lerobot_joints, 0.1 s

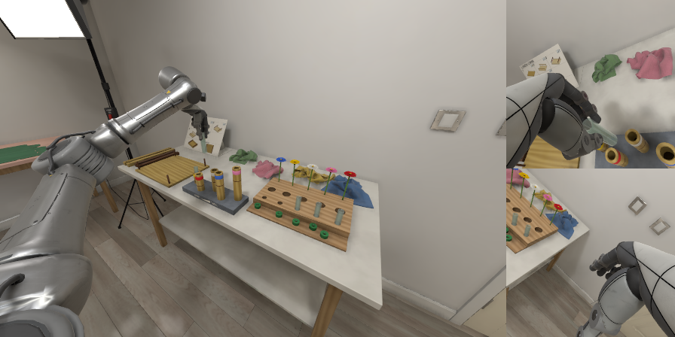R joints 14 106 31 111 -76 91 -148, 413 -381 371, 0 0 -100, 100 0 0, 104, tips 9 -10 133, 25 112 135, 7 113 135, -11 113 131. L joints 76 73 -43 83 70 -87 38, 727 491 320, 0 -1 -100, -97 -24 0, 13, tips 16 -34 134, 26 -63 135, 7 -64 135, -11 -47 60. Torso joints 613. Base. Head 21 27. Camera 140 32 522, 83 32 -45, 36 -93 0
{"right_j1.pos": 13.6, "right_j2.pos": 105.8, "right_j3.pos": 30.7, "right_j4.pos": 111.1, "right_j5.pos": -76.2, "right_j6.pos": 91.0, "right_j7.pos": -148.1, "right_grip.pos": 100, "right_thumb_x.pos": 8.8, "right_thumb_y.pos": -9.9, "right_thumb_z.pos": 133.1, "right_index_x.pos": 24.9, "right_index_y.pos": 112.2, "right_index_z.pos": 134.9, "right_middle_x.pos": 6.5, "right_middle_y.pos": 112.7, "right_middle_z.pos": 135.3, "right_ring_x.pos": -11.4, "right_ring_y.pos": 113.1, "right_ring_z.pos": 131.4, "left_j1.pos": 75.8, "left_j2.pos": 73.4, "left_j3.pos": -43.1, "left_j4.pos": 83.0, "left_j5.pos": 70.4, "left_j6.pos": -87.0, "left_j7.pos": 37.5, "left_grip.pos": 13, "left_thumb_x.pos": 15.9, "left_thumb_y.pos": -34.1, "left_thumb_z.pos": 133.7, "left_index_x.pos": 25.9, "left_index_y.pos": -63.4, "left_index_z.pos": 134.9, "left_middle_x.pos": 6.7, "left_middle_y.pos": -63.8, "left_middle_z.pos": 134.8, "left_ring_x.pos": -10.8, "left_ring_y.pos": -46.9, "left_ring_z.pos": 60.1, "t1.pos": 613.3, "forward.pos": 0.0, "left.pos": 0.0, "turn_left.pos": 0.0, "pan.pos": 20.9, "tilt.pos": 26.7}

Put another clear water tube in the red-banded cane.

{"right_j1.pos": 13.5, "right_j2.pos": 105.9, "right_j3.pos": 30.6, "right_j4.pos": 111.0, "right_j5.pos": -76.1, "right_j6.pos": 91.0, "right_j7.pos": -148.2, "right_grip.pos": 100, "right_thumb_x.pos": 8.8, "right_thumb_y.pos": -9.9, "right_thumb_z.pos": 133.1, "right_index_x.pos": 24.9, "right_index_y.pos": 112.2, "right_index_z.pos": 134.9, "right_middle_x.pos": 6.5, "right_middle_y.pos": 112.7, "right_middle_z.pos": 135.4, "right_ring_x.pos": -11.4, "right_ring_y.pos": 113.0, "right_ring_z.pos": 131.4, "left_j1.pos": 71.4, "left_j2.pos": 75.0, "left_j3.pos": -42.9, "left_j4.pos": 81.3, "left_j5.pos": 69.2, "left_j6.pos": -83.3, "left_j7.pos": 36.2, "left_grip.pos": 0, "left_thumb_x.pos": 13.9, "left_thumb_y.pos": -52.1, "left_thumb_z.pos": 127.7, "left_index_x.pos": 24.3, "left_index_y.pos": -54.8, "left_index_z.pos": 132.0, "left_middle_x.pos": 6.3, "left_middle_y.pos": -54.7, "left_middle_z.pos": 130.8, "left_ring_x.pos": -10.8, "left_ring_y.pos": -47.0, "left_ring_z.pos": 60.1, "t1.pos": 613.2, "forward.pos": -0.1, "left.pos": -0.2, "turn_left.pos": 0.0, "pan.pos": 20.8, "tilt.pos": 26.7}
